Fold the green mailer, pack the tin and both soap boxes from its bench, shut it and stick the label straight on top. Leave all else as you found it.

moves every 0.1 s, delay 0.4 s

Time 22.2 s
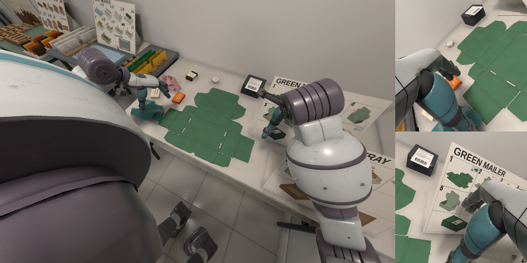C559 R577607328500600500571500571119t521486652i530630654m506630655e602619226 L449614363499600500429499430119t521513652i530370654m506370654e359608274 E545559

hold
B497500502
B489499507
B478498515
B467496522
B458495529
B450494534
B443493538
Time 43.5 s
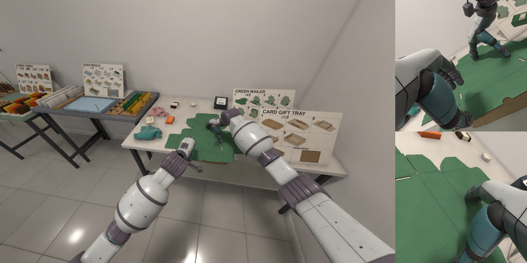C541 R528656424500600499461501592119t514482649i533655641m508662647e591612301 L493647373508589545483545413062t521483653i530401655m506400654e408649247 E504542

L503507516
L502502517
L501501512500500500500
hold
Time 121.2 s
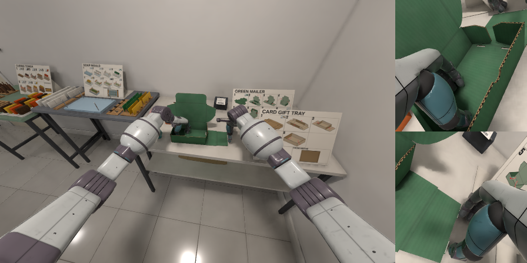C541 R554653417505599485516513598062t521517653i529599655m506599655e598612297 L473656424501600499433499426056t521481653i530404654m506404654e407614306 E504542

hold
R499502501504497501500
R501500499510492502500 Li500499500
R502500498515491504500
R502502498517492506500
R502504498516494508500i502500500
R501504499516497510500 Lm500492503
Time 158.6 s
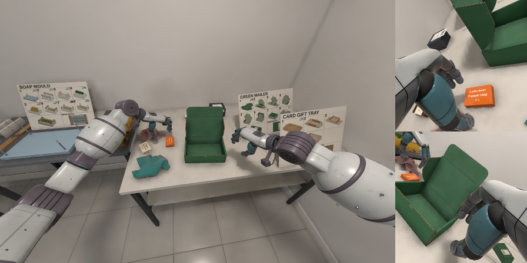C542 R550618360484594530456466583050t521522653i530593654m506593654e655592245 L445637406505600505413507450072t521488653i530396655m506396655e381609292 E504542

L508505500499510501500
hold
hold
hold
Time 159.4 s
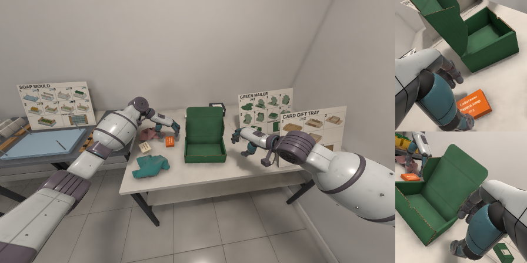C542 R550618360484594530456466583050t521522653i530593654m506593654e655592245 L453642406504600501402504482072t521488653i530396655m506396655e389607301 E504542

hold
hold
L500511500
L500523500
L500529499
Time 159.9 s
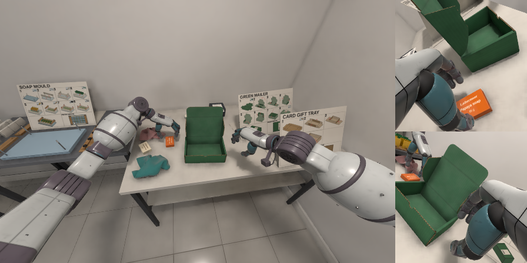C542 R550618360484594530456466583050t521522653i530593654m506593654e655592245 L453643406504600501402504481072t521488653i530396655m506396655e389607301 E504542

L500525499
L500515500500500501500
hold
L500500500500500500500
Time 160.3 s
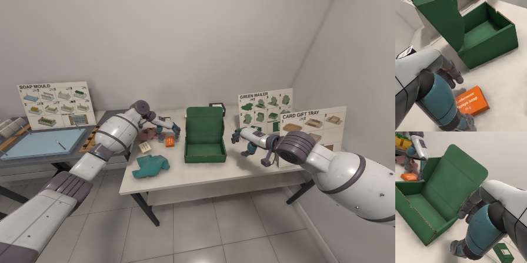C542 R550618360484594530456466583050t521522653i530593654m506593654e655592245 L453651406504600501402504481072t521488653i530396655m506396655e391610300 E504542

hold
Lt500497500i500502500m500502500
Lt500494500i500505500m500505500
Lt500491500i500508500m500509500
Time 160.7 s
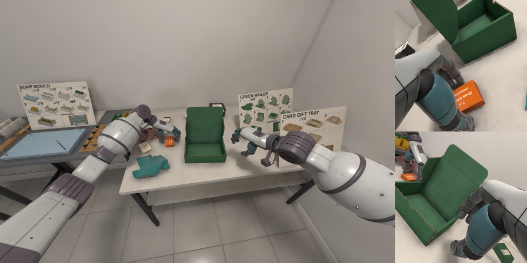C542 R550618360484594530456466583050t521522653i530593654m506593654e654592245 L453655406503600501402503481072t521488653i530396655m506396655e391611299 E504542

Lt500490500i500510500m500510500
Lt500490500i500511500m500511500
Lt500497500i500505500m500505500
Lt500499500i500501500m500501500
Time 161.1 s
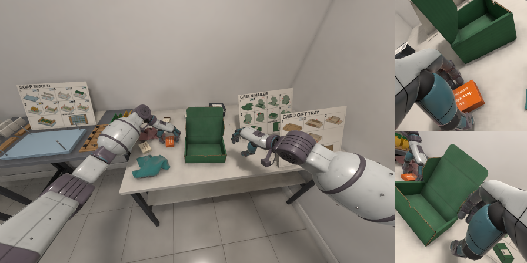C542 R550618360484594530456466583050t521522653i530593654m506593654e655592245 L453655406503600501402504481062t521483653i530401655m506401655e391611299 E504542

L500500500t500491499i500505499m500502499
Lt501483497i500510498m500505498
Lt501482497i500511498m500506498
Lt501480497i499513498m501508498
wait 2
Lm500508498
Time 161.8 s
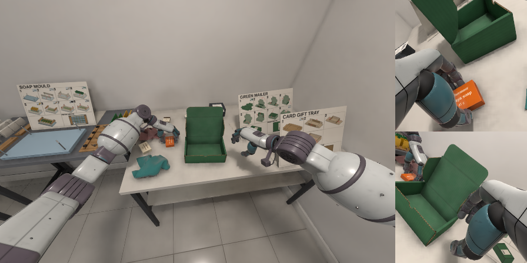C542 R550618360484594530456466583050t521522653i530593654m506593654e654592245 L453655406503600501402503481049t521477653i530409655m506408655e391611299 E504542

hold
L500496499
L501477496500499500500
L501458491500497499500
L503458476501491499500
L505470460500485498500
L507478452500482497500
L509481452501481497500
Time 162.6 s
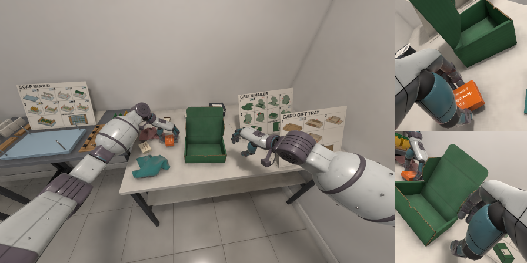C542 R550618360484594530456466583050t521522653i530593654m506593654e655591245 L453645404504600501402504479049t521477653i529409655m506408655e388609298 E504542

L515486453501481497500
L521488456500481497500
L528492459500482498500
L535495463500482498500
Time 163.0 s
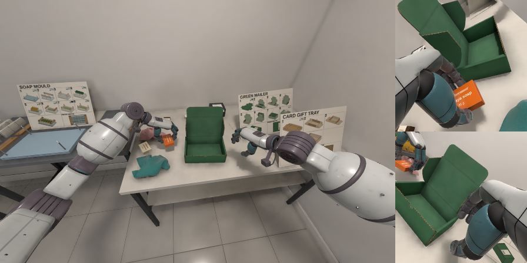C542 R550618360484594530456466583050t521522653i530593654m506593654e655591245 L456634386505600504411507455049t521477653i529409655m506408655e375613282 E504542

L542498469500482499500
L546499479500482500500
L548501500499484500500
L548502520498487500500
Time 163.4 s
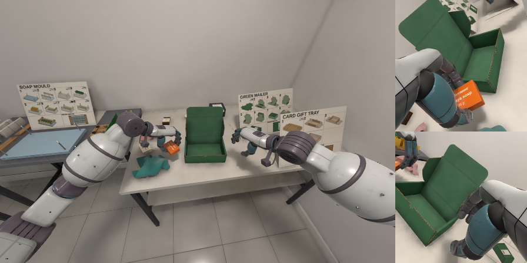C542 R550618360484594530456466583050t521522653i530593654m506593654e655592245 L468630368507600507428510432049t521477653i529409655m506408655e373620270 E504542

L546504532498490501500
L540504534499492502500
L524502522
L508500507
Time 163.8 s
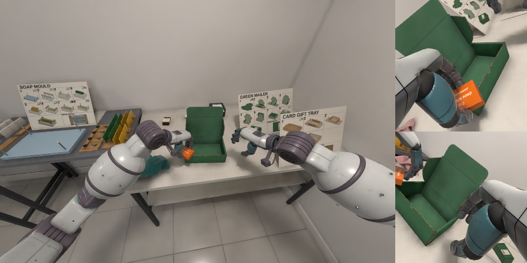C542 R550618360484594530456466583050t521522653i530593654m506593654e654592245 L488630367506600507447509416049t521478653i529409655m506408655e392629277 E504542

L500500500500500500500
hold
hold
hold
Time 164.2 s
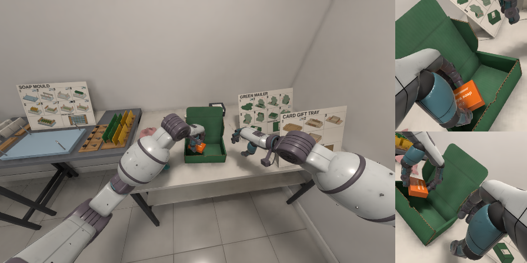C542 R550618360484594530456466583050t521522653i530593654m506593654e654591245 L499631375503600506453507412049t521477653i529409655m506408655e405630285 E504542

hold
L501513511
L502526521499500501500
L502529517
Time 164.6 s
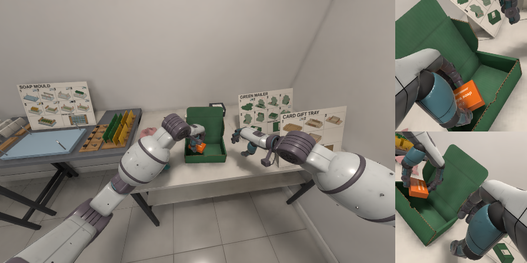C542 R550618360484594530456466583050t521522653i530593654m506593654e654592245 L499631376503600506453507412049t521477653i529409655m506408655e405630286 E504542

L501524508499500500500
L500523502
L500522500500500500500
L500522500
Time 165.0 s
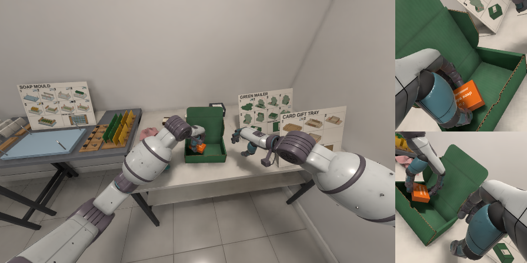C542 R550618360484594530456466583050t521522653i530593654m506593654e655592245 L500640381502600504453505412049t521478653i529409655m506408655e407631286 E504542

L500521500
L500514500
L500504500500500501500
hold
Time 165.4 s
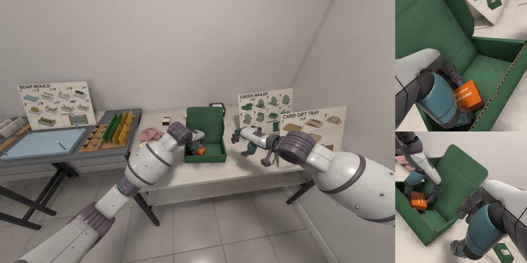C542 R550618360484594530456466583050t521522653i530593654m506593654e655592245 L500650382502600504453504412049t521478653i529409655m506408655e408633283 E504542

L500499500500500500500
Lt501485497i500509498m500505499
Lt500495500i500503500m500502500
Lt500501500i500499500m500499500
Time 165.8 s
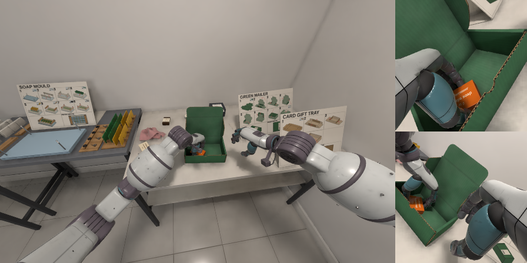C542 R550618360484594530456466583050t521522653i530593654m506593654e655591245 L500654382501600503453504412049t521478653i529409655m506408655e408634282 E504542

hold
Li500499500m500499500
Lt500501500i500499500m500499500
Lt500502500i500497500m500497500
Lt500505500i500494500m500495500
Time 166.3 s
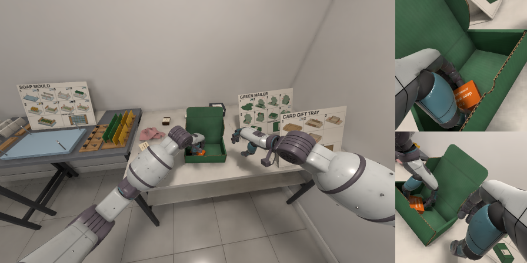C542 R550618360484594530456466583050t521522653i530593654m506593654e655592245 L500654382502600503453504412052t521479654i530407655m505407655e408634281 E504542

Lt500503500i500496500
Lt500501500
hold
hold
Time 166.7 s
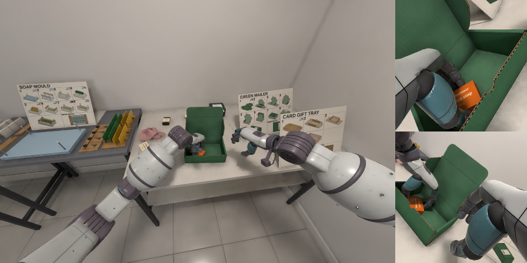C542 R550618360484594530456466583050t521522653i530593654m506593654e655592245 L500653382502600503453504412056t521481654i530405655m505405655e408634282 E504542

L500478499t500502500i500497500m500497500
L500457496501500499500
L497450488502500499500
L493459478502500499500
L483470469502502499500
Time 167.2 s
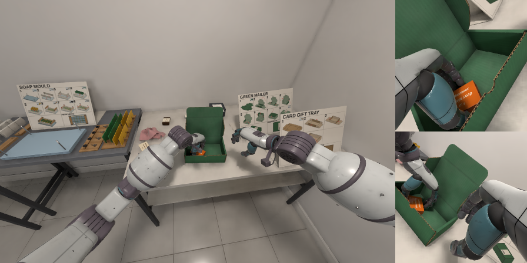C542 R550618360484594530456466583050t521522653i530593654m506593654e655592245 L500653382502600503453503412061t521483654i530402655m505401655e408633283 E504542

L472482463502505499500
L463491465501507499500
L457495470500508499500
L453498482499509500500
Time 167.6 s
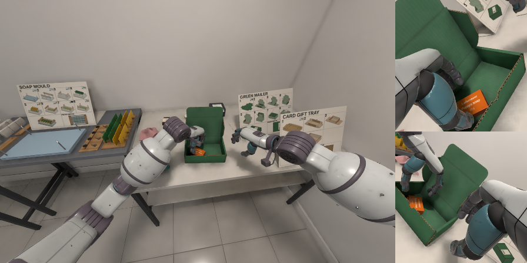C542 R550618360484594530456466583050t521522653i530593654m506593654e654592245 L498633375504600507453508412066t521485654i530399655m505399655e402631282 E504542

L450500494499509500500
L450501508498509501500
L450502517498508501500
L451501522498508501500
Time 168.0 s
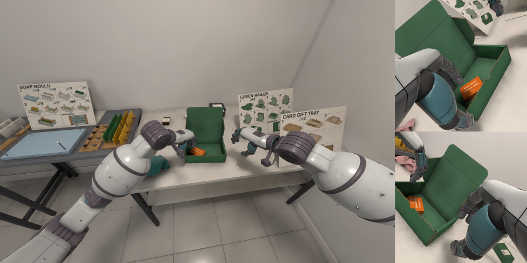C542 R550618360484594530456466583050t521522653i530593654m506593654e655591245 L482629361505599509444510418066t521485654i530399655m505399655e382627269 E504542

L451502523498507501500
L452501523499507501500
L452502522499507501500
L453502523499507502500
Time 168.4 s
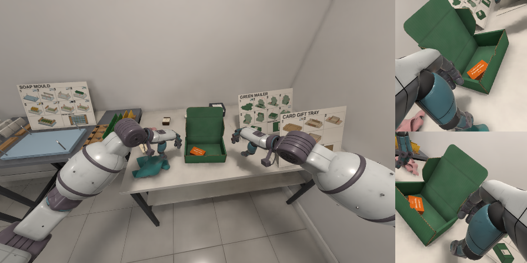C542 R550618360484594530456466583050t521522653i530593654m506593654e655592245 L460629365505600507433508426066t521485654i530399655m505399655e367616265 E504542

L453503524499507502500e494488507
L456509525499506501500
L461517526499505501500
L469526528
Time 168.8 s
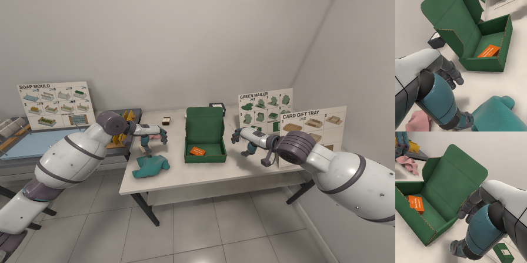C542 R550618360484594530456466583050t521522653i530593654m506593654e655592245 L439630375504600504425506434066t521485654i530399655m505399655e359608265 E504542

L477532526
L488523516
L497508505
hold
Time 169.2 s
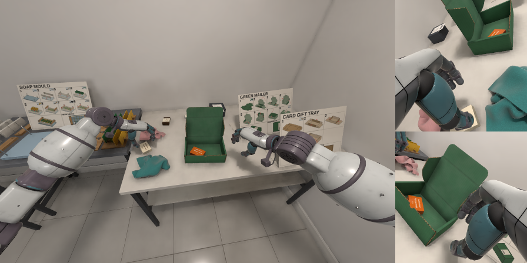C542 R550618360484594530456466583050t521522653i530593654m506593654e655592245 L420635386504600502420504441066t521485654i530399655m505399655e360606270 E504542

hold
hold
hold
L500512501
